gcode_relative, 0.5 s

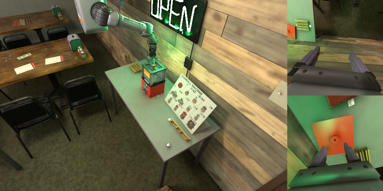R 493 -94 852, -1 0 -100, -99 11 1, 56. L 395 506 1294, 0 0 -100, 0 100 0, 94. Base. Camera -184 -1399 1854, 29 66 -70, 91 -41 0

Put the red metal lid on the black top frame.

T1 G91 G1 X0.8 Y0.0 Z-6.7 A-0.3 B-0.2 C0.9 S56.4
